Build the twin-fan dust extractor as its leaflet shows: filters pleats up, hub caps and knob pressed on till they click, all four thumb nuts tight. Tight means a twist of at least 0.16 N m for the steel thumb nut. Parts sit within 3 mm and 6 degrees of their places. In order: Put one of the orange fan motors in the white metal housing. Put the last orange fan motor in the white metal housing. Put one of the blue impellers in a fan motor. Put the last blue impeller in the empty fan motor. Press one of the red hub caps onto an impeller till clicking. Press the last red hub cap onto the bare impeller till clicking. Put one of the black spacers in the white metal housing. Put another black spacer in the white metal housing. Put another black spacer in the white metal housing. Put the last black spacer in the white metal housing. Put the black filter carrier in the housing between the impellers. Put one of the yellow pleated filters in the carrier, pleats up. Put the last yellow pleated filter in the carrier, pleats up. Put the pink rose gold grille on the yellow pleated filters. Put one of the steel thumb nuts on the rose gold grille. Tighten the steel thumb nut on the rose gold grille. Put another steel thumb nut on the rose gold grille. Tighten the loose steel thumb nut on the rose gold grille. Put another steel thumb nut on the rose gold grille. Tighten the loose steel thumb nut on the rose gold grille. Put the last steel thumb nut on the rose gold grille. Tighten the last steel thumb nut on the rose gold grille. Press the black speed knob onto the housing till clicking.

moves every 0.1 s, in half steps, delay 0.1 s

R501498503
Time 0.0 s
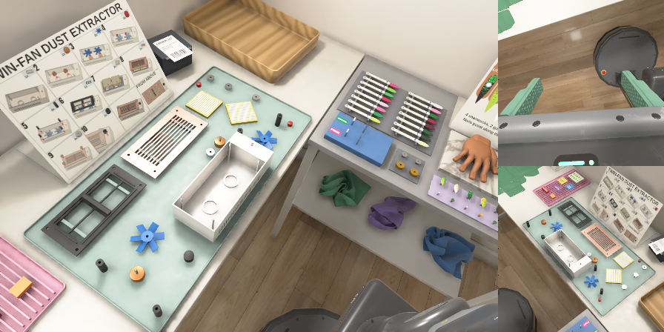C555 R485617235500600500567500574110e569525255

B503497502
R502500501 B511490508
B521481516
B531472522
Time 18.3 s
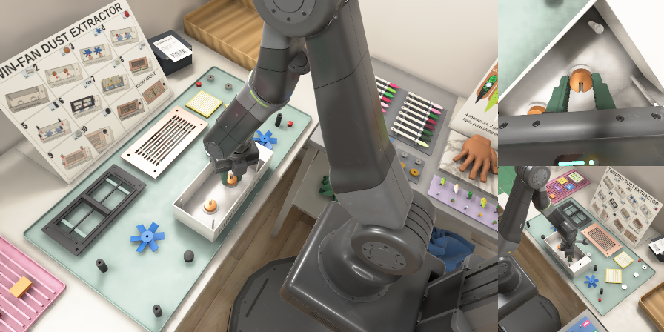C555 R515693372500600500593500536030e525546347

R501500498500500500510
hold
hold
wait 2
R503498499
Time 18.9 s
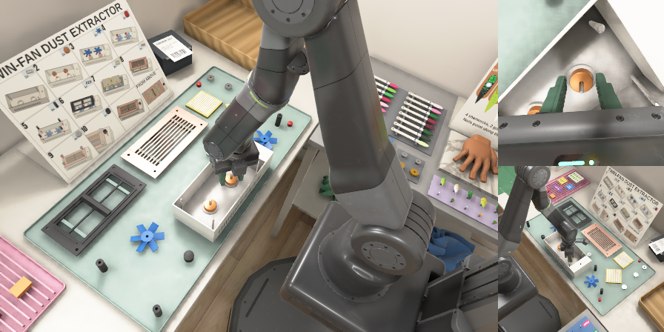C555 R515693372500600500593500536040e525546347

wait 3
R500480500
R500458500
R503436499
R503422499
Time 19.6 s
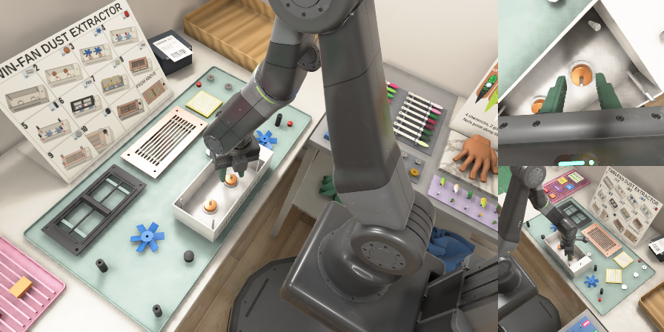C555 R515687372500600500593500536040e529543345

R504418501500494500500
R506426508500488500540
R518446528500480500540
R529466549500472500540
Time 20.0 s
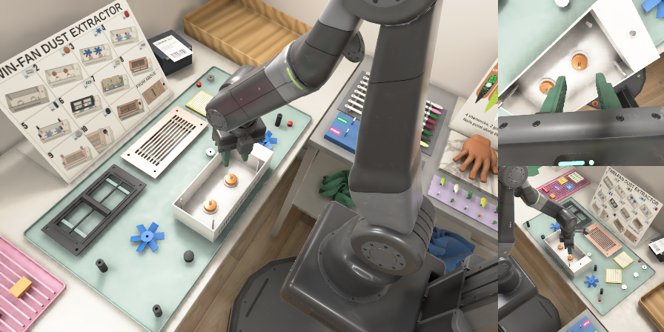C555 R516670374500600500591500542040e543533337

R542484568498470499540
R548496579500470500521
R553500585501472498500
R555500585503472499500
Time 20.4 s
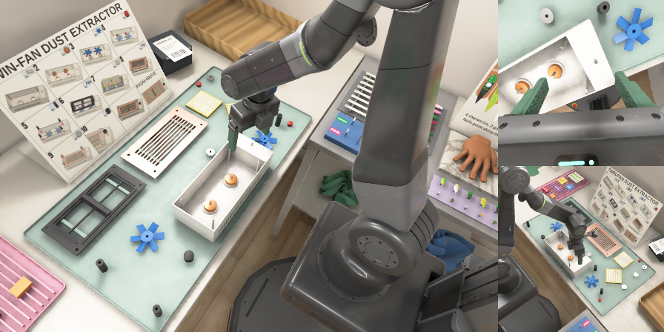C555 R525667389500600499579501561092e550532342

R551502584503470499500
R549504577500470500500
R539518563500470500500
R528534546503472499500
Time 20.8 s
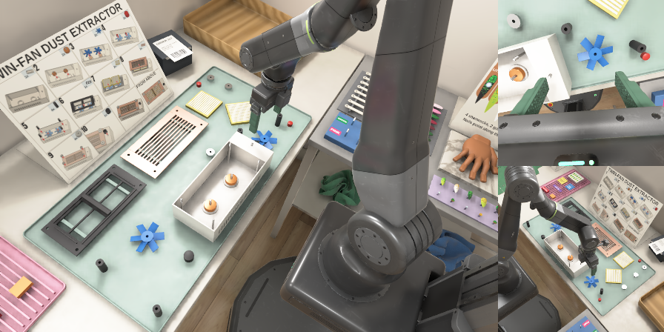C555 R536668407500600499564501577092e553535353

R515548522503480499500
R506552506502490501500
R503544499
R501532498
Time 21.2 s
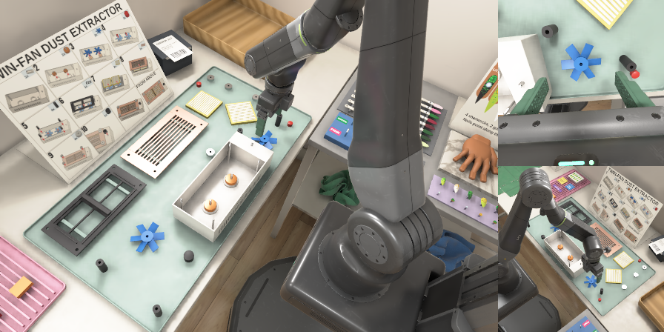C555 R539679411500600500553500585092e551540363

R501516498501500498500
hold
hold
R499516496
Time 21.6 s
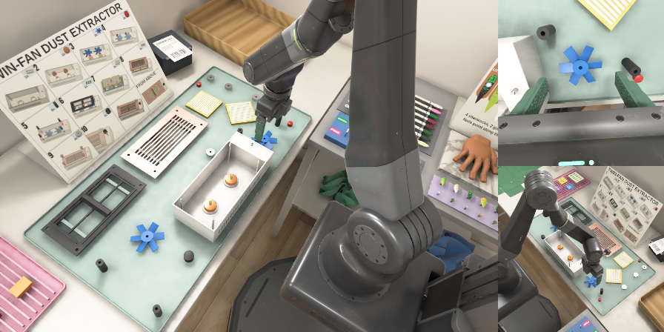C555 R539682411501600500553500585092e548543366

R499538496
R501552498
R501554498
R501542498
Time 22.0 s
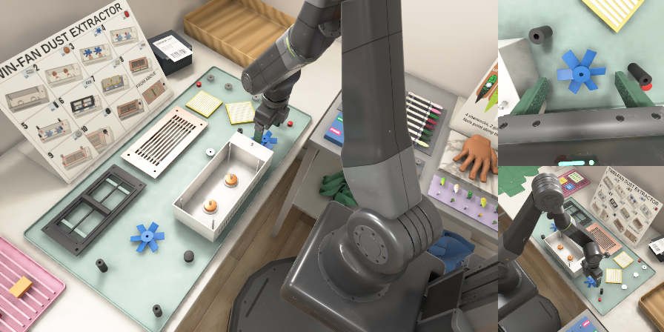C555 R539691411501600500553500585092e545547371

R501528498
R501514498
hold
hold
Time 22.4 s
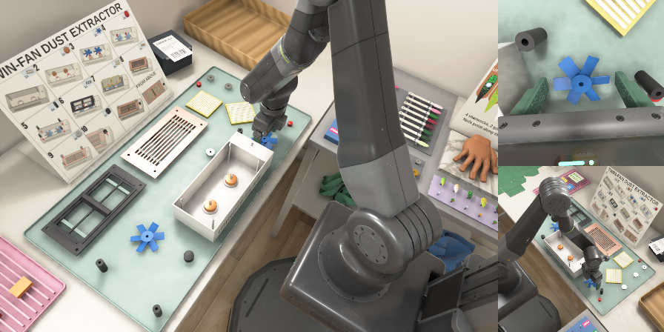C555 R539696411501600500553500585092e542552375

R501496498499500502468
hold
hold
hold
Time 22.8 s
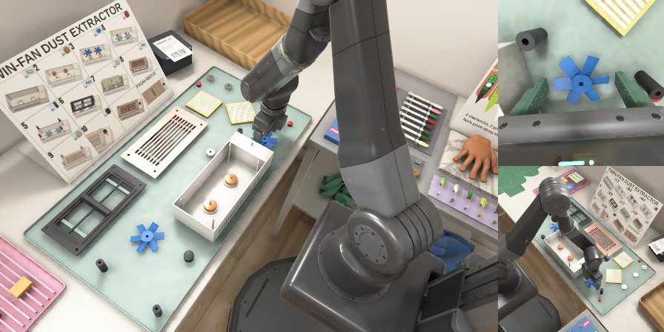C555 R539696411500600499553501585092e543552375

hold
hold
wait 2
R501480498
R501458498
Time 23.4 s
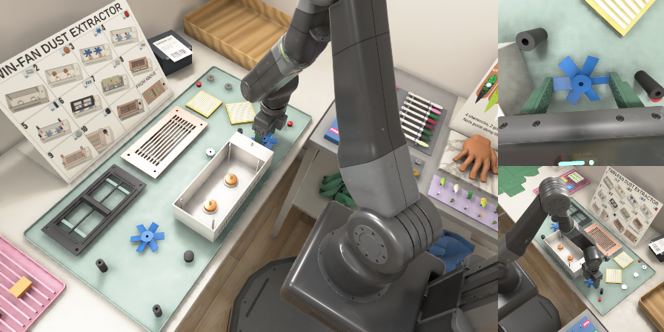C555 R539696411500600499553501585076e543552375

R501434496
R501418496
R501410498
R499414496
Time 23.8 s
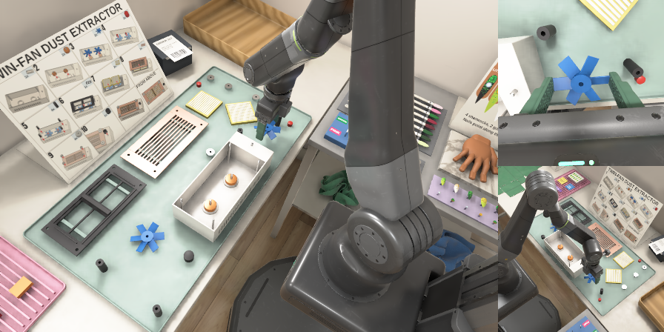C555 R539681411500600500553500585076e548544367

R492432482
R480450465
R467474444
R456494427
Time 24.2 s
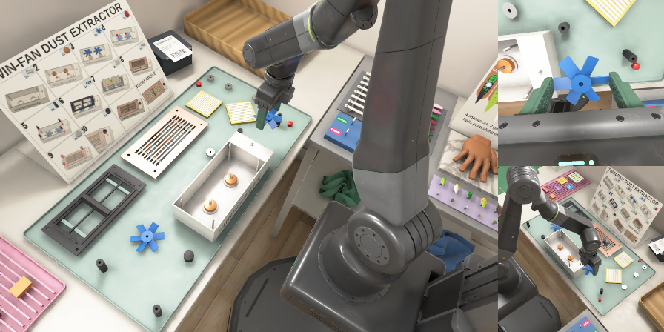C555 R536667406500600500553500585076e554535355

R449506418
R448508414
R449508416
R454508422
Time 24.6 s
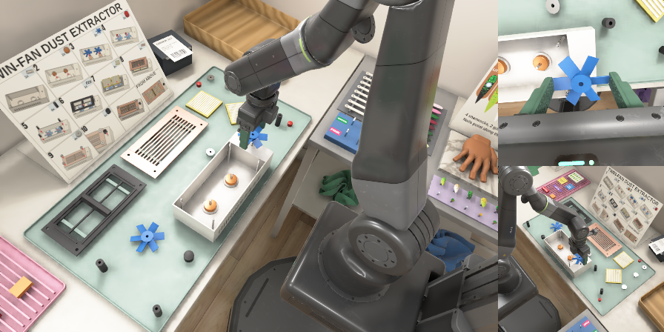C555 R525668389500600500553500585076e550533345

R460510433
R467512444
R476510460
R484506473
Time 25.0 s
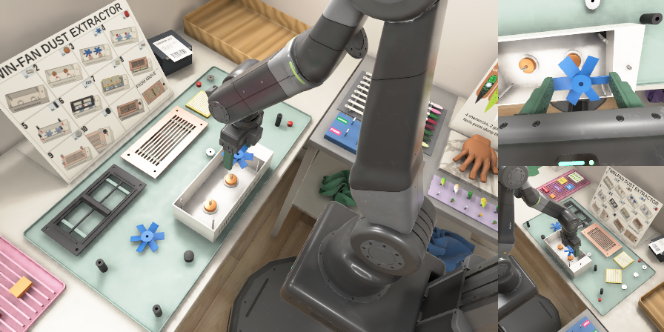C555 R516671375500600500553500585076e545532338

R493504485
hold
hold
hold
hold
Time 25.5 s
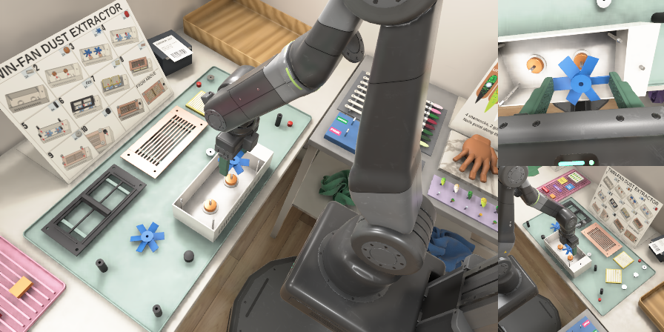C555 R515672372500600499553501585076e543533336

R502518501
R502538501
R503550499
R501552498
R501542498
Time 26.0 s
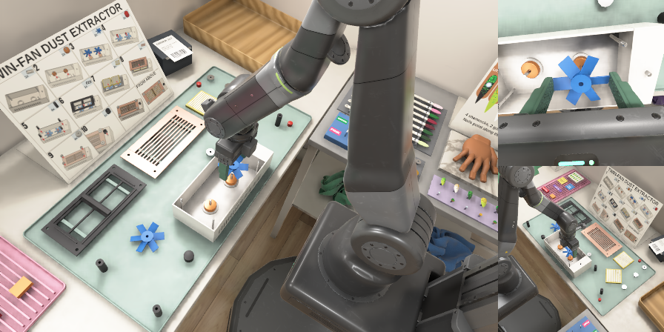C555 R515679373500600499553501585076e537536340

R500528500
R503514499
hold
hold
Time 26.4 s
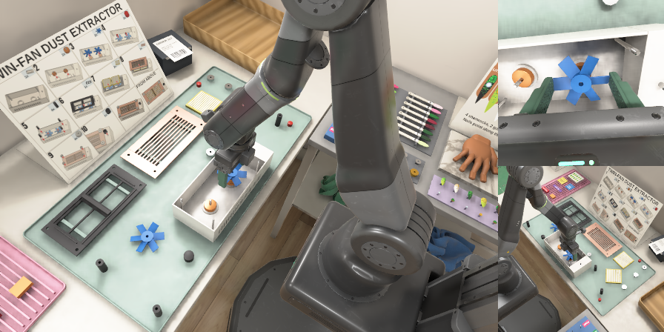C555 R515686373500600499553501585076e531541344

hold
R500508500
R500518500
R500520500
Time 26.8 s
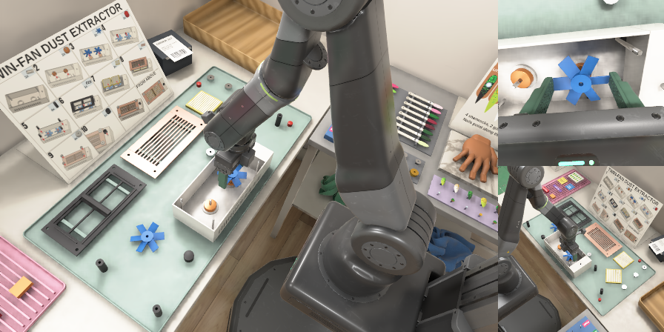C555 R515687372500600499553501585076e531541344

R503516499
R503508499
hold
hold
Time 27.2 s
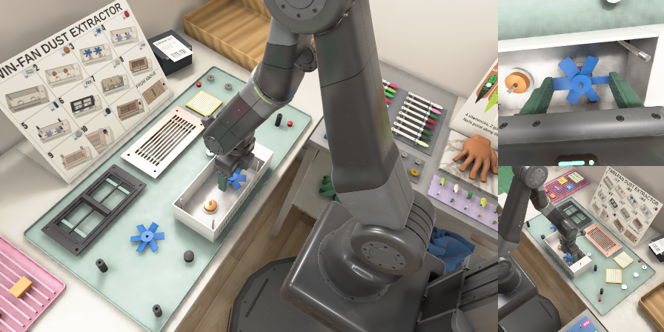C555 R515690373500600499553501585076e528544346

R501498498500500500510
R501500498500500500509
hold
hold
hold
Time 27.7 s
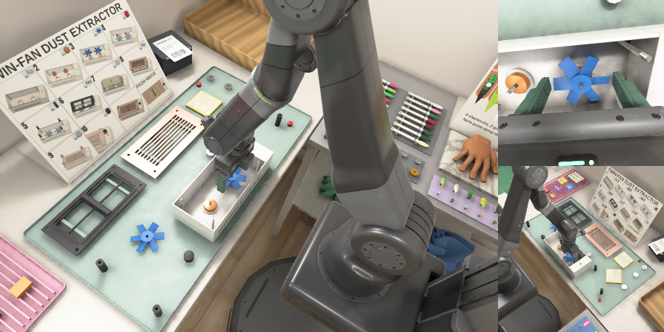C555 R515690372500600499553501585085e527544346

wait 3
R502478501
R502456501
R503434499
R499422496500500500508
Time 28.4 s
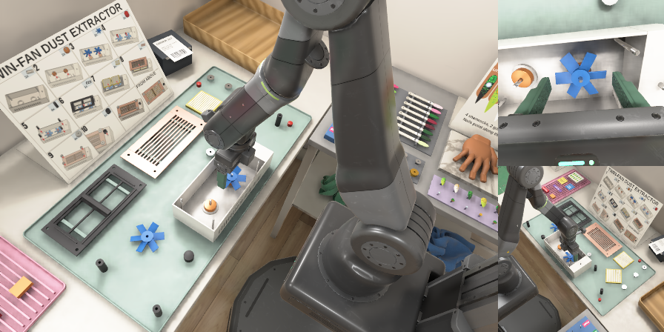C555 R515684373500600499553501585085e531541344

R493424491
R483436483500498500500
R463460466500496500500
R444480448500494500500
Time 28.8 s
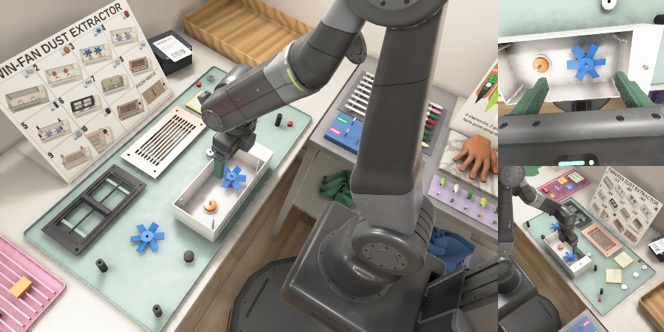C555 R512669370499600500552501585093e544532335

R429492438500494500500
R424498433500492500500
R423500430500490500500
R423500430498490499500
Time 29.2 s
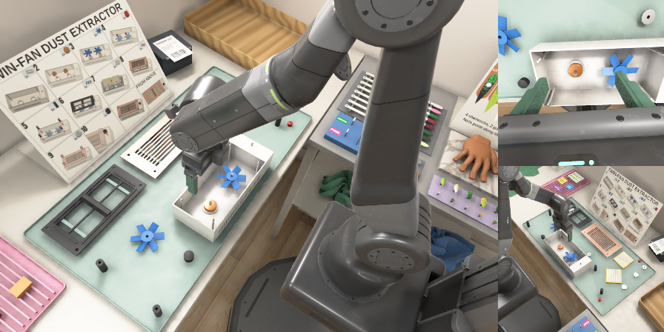C555 R496667356500600500548500588093e540532327

R423500430498490499500
R423500430499492502500
R424500433499492502500
R429504437499492502500
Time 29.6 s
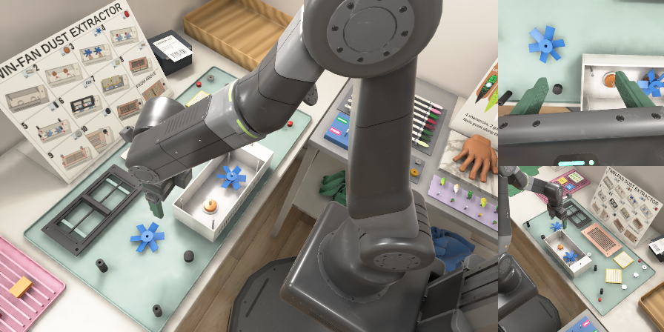C555 R479667341500600500541499591093e532535319

R440516447499494502500
R457532461500496500500
R476546479
R492554493
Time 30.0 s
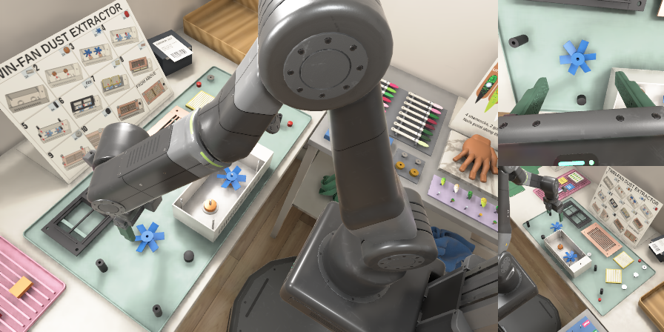C555 R467672331501600501538499593093e523540314

R501546498
R504532499
R504516499
hold
